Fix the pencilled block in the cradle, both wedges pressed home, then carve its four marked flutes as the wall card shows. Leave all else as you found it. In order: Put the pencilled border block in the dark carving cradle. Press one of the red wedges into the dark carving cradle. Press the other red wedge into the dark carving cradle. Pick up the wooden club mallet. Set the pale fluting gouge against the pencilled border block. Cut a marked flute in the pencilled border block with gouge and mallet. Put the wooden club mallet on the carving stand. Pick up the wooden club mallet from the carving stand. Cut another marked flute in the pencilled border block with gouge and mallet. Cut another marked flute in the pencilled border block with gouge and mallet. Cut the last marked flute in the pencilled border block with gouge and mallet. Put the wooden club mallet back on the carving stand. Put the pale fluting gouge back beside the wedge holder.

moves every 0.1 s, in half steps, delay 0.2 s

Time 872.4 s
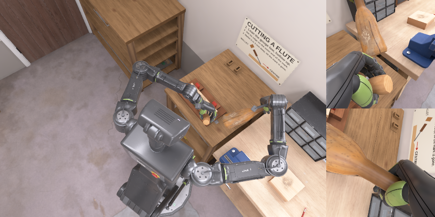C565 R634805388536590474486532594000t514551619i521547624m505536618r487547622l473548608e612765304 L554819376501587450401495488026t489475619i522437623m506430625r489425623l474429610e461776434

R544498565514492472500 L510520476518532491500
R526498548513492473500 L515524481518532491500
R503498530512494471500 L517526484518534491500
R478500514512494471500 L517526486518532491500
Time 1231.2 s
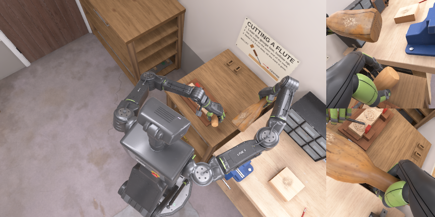C565 R631800393522591465440541569000t515546621i522548625m505542622r488547622l473546608e604751328 L566821380508597479402512514032t516478624i521430626m504431625r487436622l473434609e470791427

L504496529488462502500
L504496532488462502500
L504494532488464502500
L503496530490466503500
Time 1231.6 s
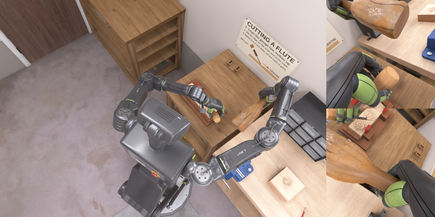C565 R631800393522591465440541569000t515546621i522548625m505543622r488547622l473546608e604751328 L567820386513595473401510486032t516478624i521430626m504431625r487436622l473434609e468793426

L504498528490466503500
L505506522492472502500
L506512520494478501500
L504516516496482500500
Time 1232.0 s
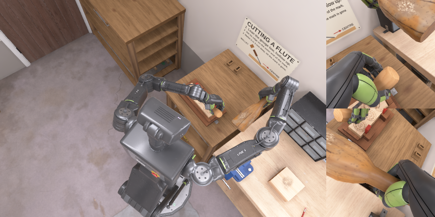C565 R631800393522591465440541569000t515546621i522548625m505543622r488547622l473546608e604751328 L569820393519593469408506460032t516478624i521430626m504431625r487436622l473434609e468795426

L502518512496486500500
L502514508497490499500
L500508504
L498502501500498500500
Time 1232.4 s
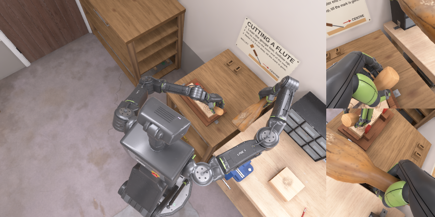C565 R631800393522591465440541569000t515546621i522548625m505543622r488547622l473546608e604751328 L571824396523592468415503447032t516478624i521430626m504431625r487436622l473434609e468798424

hold
hold
Lt501463486r501506498
hold
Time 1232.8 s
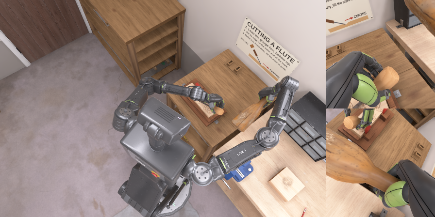C565 R631800393522591465440541569000t515546621i522548625m505543622r488547622l473546608e604751328 L572825397524592468416502445032t516478624i521430626m504431625r487436622l473434609e468799423

L496498500
L496500500502502499500
L496502500
L496502500499502498500
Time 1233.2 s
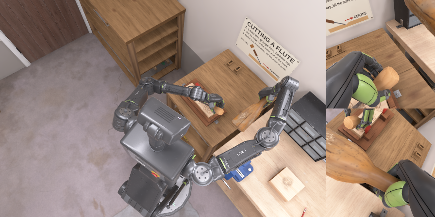C565 R631800393522591465440541569000t515546621i522548625m505543622r488547622l473546608e604751328 L572825397524592468416503445032t515478624i521430626m504431625r487436622l473434609e468799424

L496504500
L496504500
hold
Le502494504
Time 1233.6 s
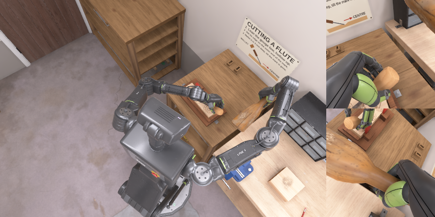C565 R631800393522591465440541569000t515546621i522548625m505543622r488547622l473546608e604751328 L572826397524592468416503447032t515478624i521430626m504431625r487436622l473434609e467800423

L497498499
hold
R488498504499504503500
R464526538507520501500
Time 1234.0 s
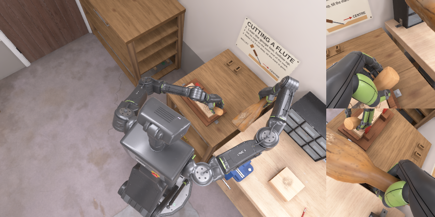C565 R631800393522591465440541569000t515546621i522548625m505543622r488547622l473546608e604751328 L572827397524592468416503446032t515478624i521430626m504431625r487436622l473434609e467799424

R438556574516536500500 L496498497
R422572599521542498500i495465475e495532516
R435558585518534499500e491524521
R510476476494494506500i495465475e501492497
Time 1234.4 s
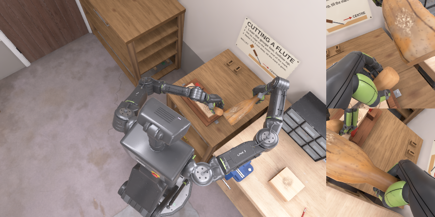C565 R622808404518594470454535582000t515546621i522548625m505543622r488547622l473546608e604754328 L572827397524592468416503446032t515478624i521430626m504431625r487436622l473434609e467799424

R581400377474460512500i495467477e507462476 L503492489t510461486i499517495m500510497
R582404378480466509500i495466476l500499500
R532454437489484508500t507534479
R500486487 Li500520494
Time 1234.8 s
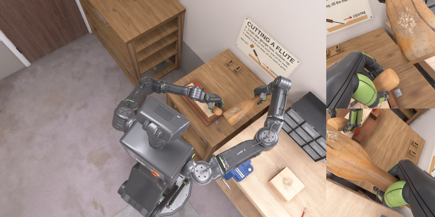C565 R629802396521592466445539574000t515546621i522549625m505542622r488547622l473547608e604753328 L571827398524592468416503447032t512479624i521432626m504432625r487435622l473434609e467799424

Ri495464475
hold
hold
hold
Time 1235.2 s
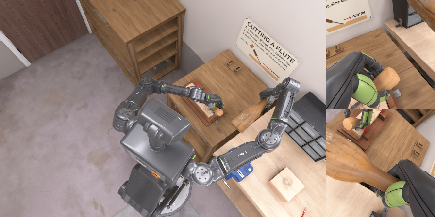C565 R631800392521591465442540571000t515546621i522548625m505542622r488547622l473547608e604751327 L572827397524592468416503446032t514479624i522431626m504432625r488436622l473434609e467799424

hold
L497496495
L497496495
hold
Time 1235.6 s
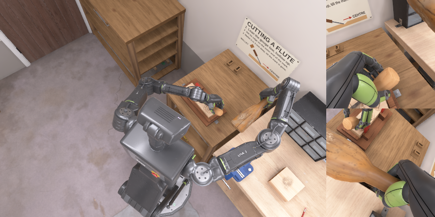C565 R631799392521591465442540571000t515546621i522548625m505542622r488547622l473547608e605751326 L572827397524592468416503446032t514479624i522431626m504432625r488436622l473434609e467799424

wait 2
R494494497
L497496499
L497490499
L499488498
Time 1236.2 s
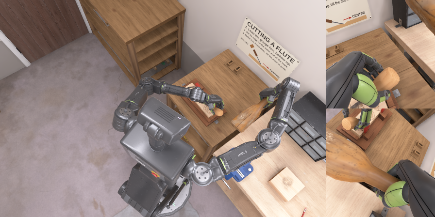C565 R631799392521591465442540571000t515546621i522548625m505542622r488547622l473547608e604751326 L572827397524592468416503446032t514479624i522431626m504432625r488436622l473434609e467799423

L499496498
L497504499
hold
hold
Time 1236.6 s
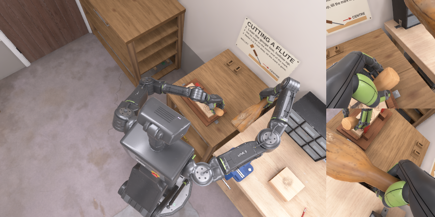C565 R631800392521591465442540571000t515546621i522548625m505542622r488547622l473547608e604751327 L572827396524592468416503446032t514479624i522431626m504432625r488436622l473434609e468799423

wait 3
L495498503t505462486i498521493
hold
hold
L496496500
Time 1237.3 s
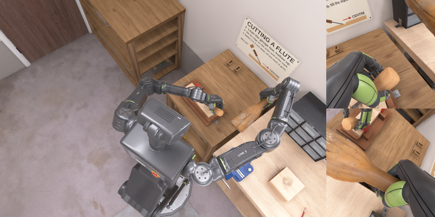C565 R631800392521591465442540571000t515546621i522548625m505542622r488547622l473547608e604751327 L572827397524592468416503447032t515479624i521431626m503432625r488436622l473434609e467799423

hold
L497496499
L500494500
L500490500
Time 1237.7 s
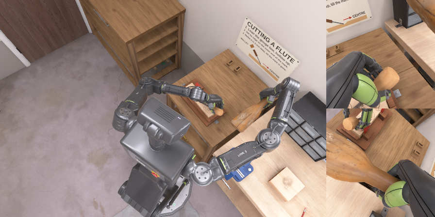C565 R631799392521591465442540571000t515546621i522548625m505542622r488547622l473547608e604751327 L572827397524592468416503446032t516479624i520431626m503433625r488437621l473434609e467799424

L500492500
L498500501
L498504501
hold
